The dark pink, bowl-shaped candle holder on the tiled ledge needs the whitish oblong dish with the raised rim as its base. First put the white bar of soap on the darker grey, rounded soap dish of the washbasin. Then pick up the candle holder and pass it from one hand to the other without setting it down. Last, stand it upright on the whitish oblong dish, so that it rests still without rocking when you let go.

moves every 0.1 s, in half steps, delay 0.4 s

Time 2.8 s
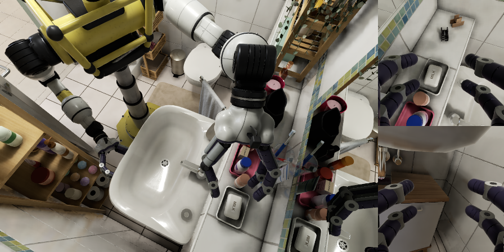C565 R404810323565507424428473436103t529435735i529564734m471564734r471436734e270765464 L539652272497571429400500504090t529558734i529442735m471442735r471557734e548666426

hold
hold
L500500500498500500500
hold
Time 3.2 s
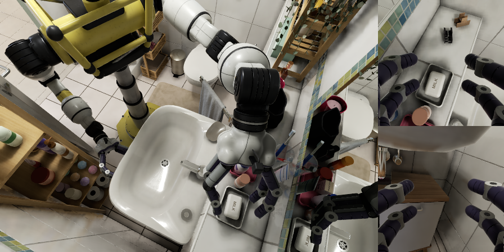C565 R404810323565507424428473436103t529435735i529564734m471564734r471436734e270765464 L541659263498573431400500503090t529558734i529442735m471442735r471557734e540661420

Lt500499500i500501500m500501500r500499500
L502508496500504500500t500488500i500512500m500512500r500488500
L503522492500510500500
L509544487500518500500t500488500i500512500m500512500r500488500
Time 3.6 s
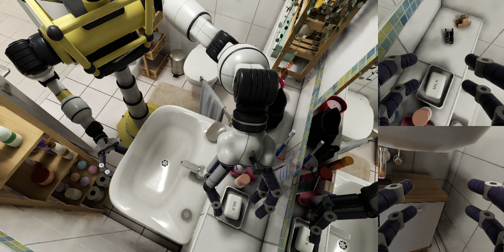C565 R404810323565507424428473436103t529435735i529564734m471564734r471436734e270765464 L541659263498572431400500503090t529558734i529442735m471442735r471557734e541662421

L515564483498528500500t500496499i500507499m500507499r500494499
L515572483498528502500t500487497i500520495m500520495r500481495
L511568487498520502500t500495499i500507498m500507498r500493498
L503548494498510500500t500489498i500515497m500515497r500485497e496528496
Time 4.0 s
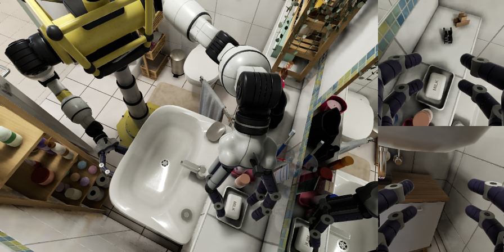C565 R404810323565507424428473436103t529435735i529564734m471564734r471436734e270765464 L541661262495572431400500508070t529548734i529452735m471452735r471548734e541663420

L502532498500504500500t500506502i500490503m500490503r500510503
L500518498
hold
L500500502
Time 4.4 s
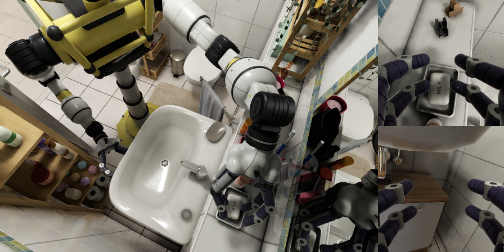C565 R404811323565507424428473436103t529435735i529564734m471564734r471436734e270765464 L543675259482572433403499525046t529538733i529466732m471466732r471534731e540667420

hold
hold
L500504500
L500504502500500498500
